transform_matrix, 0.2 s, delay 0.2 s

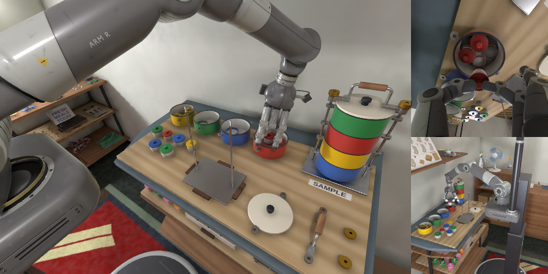R 696 -194 139, -13 23 -96, -89 -46 1, 9, tips 0 -18 157, 30 95 177, 0 14 159, -30 98 175. Base. Camera 115 -411 582, 58 52 -62, 60 -79 -11
matrix: 0.441 -0.888 -0.132 0.696 -0.859 -0.460 0.227 -0.194 -0.262 0.014 -0.965 0.139; gripper: 0.009; thumb: 0.000 -0.018 0.157; index: 0.030 0.095 0.177; middle: 0.000 0.014 0.159; ring: -0.030 0.098 0.175
base: 0.000 0.000 0.000

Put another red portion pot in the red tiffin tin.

matrix: 0.443 -0.887 -0.131 0.695 -0.858 -0.462 0.225 -0.194 -0.260 0.013 -0.965 0.103; gripper: 0.000; thumb: 0.000 -0.014 0.155; index: 0.030 0.094 0.177; middle: 0.000 0.006 0.155
base: 0.000 0.000 -0.001
